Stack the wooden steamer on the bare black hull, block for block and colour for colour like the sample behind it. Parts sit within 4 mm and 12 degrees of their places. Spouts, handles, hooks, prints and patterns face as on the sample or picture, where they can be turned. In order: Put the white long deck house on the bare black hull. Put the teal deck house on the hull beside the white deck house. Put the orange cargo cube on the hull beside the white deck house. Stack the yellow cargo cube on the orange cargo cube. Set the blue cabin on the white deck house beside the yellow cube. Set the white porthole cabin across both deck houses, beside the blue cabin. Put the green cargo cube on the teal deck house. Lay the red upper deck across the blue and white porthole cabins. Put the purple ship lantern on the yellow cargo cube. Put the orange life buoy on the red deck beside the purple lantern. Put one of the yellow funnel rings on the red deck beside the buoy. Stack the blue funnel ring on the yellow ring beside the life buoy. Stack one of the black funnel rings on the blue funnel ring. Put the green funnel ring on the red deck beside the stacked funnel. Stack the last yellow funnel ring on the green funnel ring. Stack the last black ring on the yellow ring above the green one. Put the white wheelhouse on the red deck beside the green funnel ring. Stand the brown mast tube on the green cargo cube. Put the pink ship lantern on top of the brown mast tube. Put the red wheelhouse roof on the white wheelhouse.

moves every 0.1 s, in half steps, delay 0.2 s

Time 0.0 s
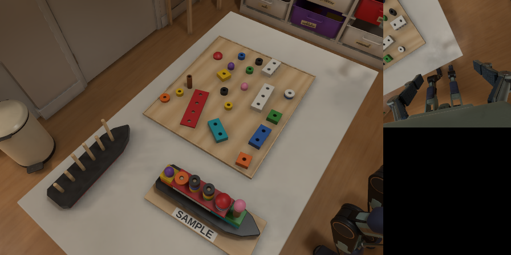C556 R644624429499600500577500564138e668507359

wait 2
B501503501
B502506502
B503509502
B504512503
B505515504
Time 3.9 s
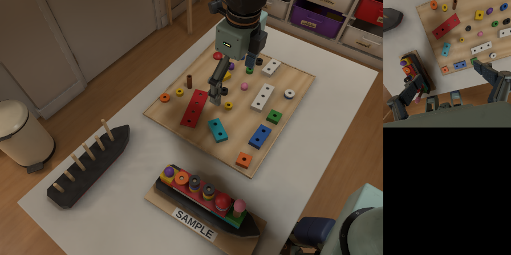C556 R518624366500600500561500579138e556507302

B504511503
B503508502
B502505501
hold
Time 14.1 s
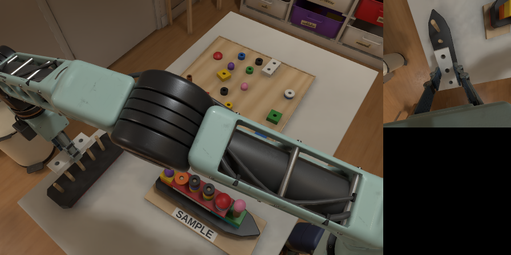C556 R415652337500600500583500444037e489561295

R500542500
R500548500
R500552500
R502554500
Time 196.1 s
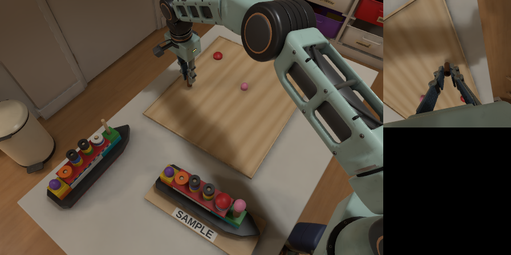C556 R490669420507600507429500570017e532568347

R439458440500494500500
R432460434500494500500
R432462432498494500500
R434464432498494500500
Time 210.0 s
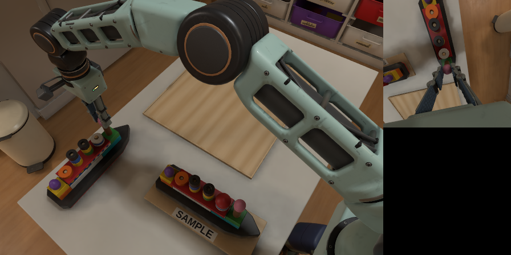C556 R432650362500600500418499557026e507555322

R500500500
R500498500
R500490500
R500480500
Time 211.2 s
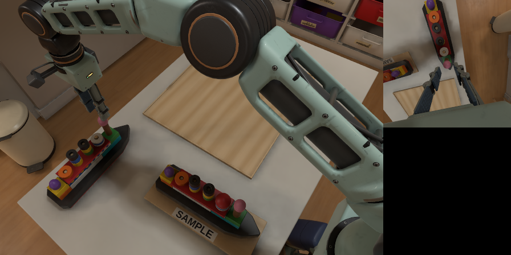C556 R432640362499600500418499557040e508551321

B500496500
B500489501
B500481501
B501474501
B501471501
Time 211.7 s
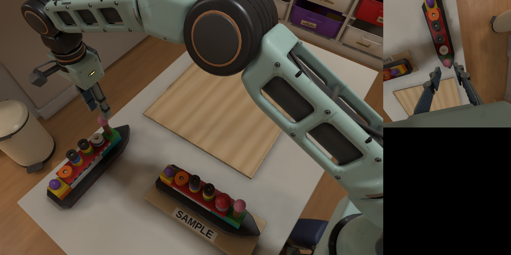C556 R435640365500600501418499557040e511551325

B501468502
B501469502
B500471501
B500476501
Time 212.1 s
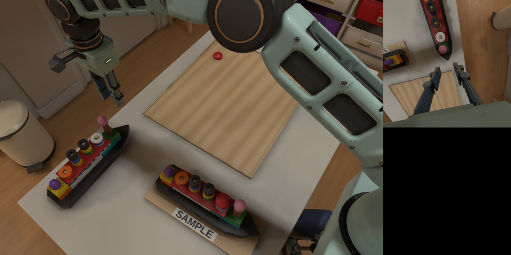C556 R443640377499600500418499557039e518551335

B500483501
B501491501
hold
hold
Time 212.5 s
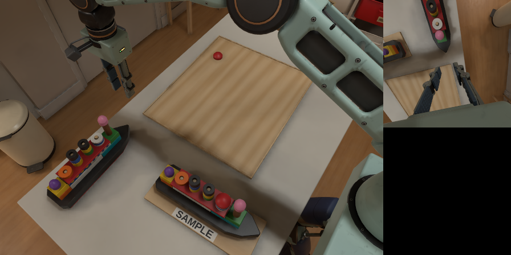C556 R447640381499600500417499556039e523551342

hold
hold
hold
R508502508500500500513
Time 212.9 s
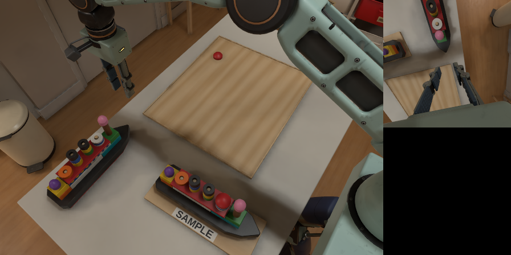C556 R446640381500600500417499556039e523551341

R519506521500502500500
R534512537500510502500
R546516548498520501500
R549514551498528501500
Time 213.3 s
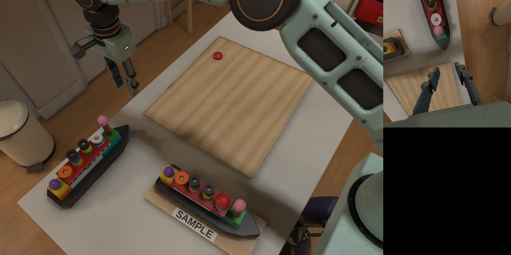C556 R452642387499600500421499561053e526550344

R545514550498534501500
R544514548497536503500
R542514545497536503500
R542512545499536504500
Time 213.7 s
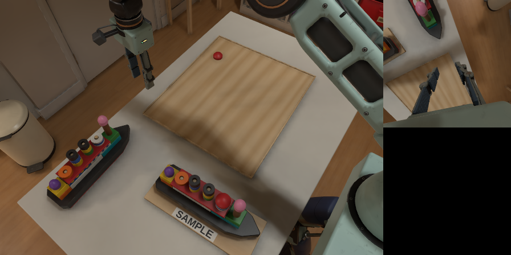C556 R462645398497600498439500579052e531550349

R541514543500536502500
R540514545500536502500
R540514545499538504500
R541514543499536504500
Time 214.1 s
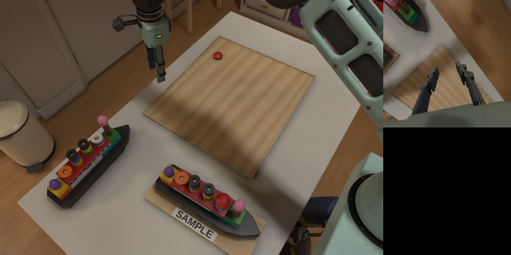C556 R471648408494600499463499593052e536550353

R543514544499536504500
R542514545499536504500
R540512545499536504500
R540514545500536502500
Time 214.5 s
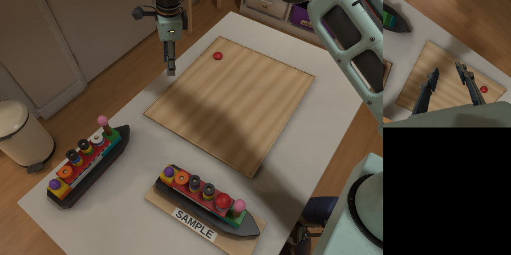C556 R479651416491600499486499599052e541550357

R540514545501536502500
R541514543501536504500
R543512544501536504500
R540514545501536502500
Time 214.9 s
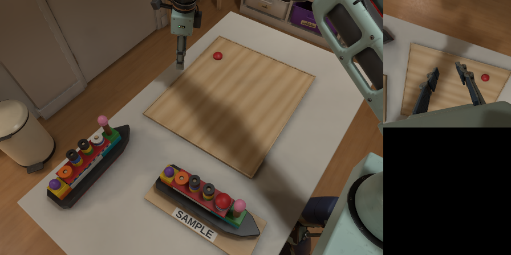C556 R488654426489599502514500599052e545551360

R540514545501536502500
R541514543503536503500
R540512545503536505500
R540512545503536505500
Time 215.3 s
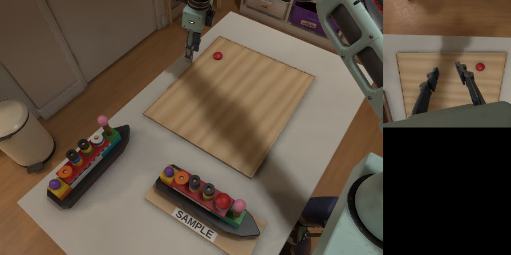C556 R498657438487599507544499590053e548554363

R540514545503536503500
R542514545504538501500
R542514545503536503500
R547516551503534503500
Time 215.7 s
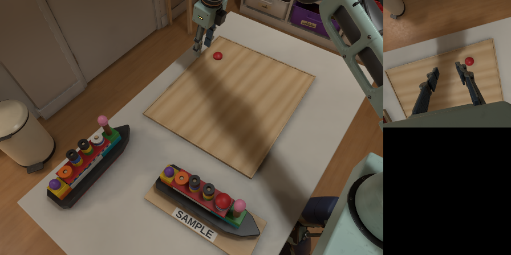C556 R507660448488598513568499574052e551557366

R553520554502532500500
R547532551502524500500
R536542538502512500500
R519540521
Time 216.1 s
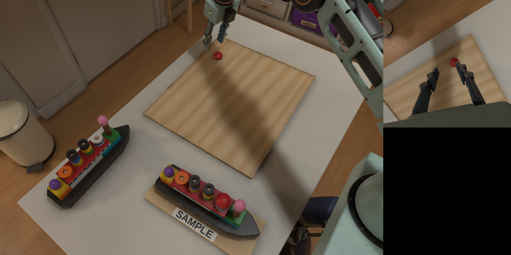C556 R517664458489598516581499559052e554565370

R506530510
R500516502
hold
hold
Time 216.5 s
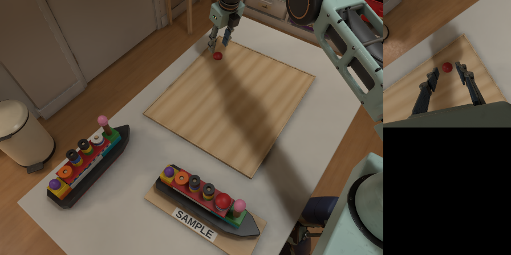C556 R519671461489598516582499558053e555572372

hold
R498510500
R498522501
R500532502
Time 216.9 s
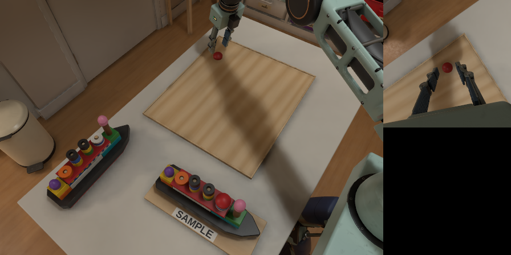C556 R519672461489598517582499558052e555572372

R500532500
R500528500
R500520500
R500512500
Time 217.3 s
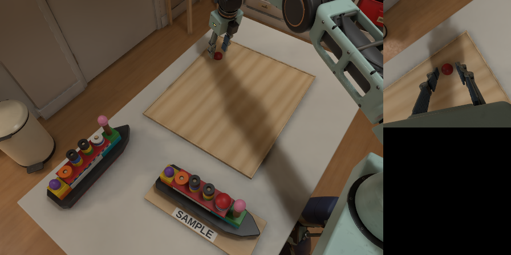C556 R519679461490598516582499558053e555577373

hold
hold
R500500500
R500500500500500500470
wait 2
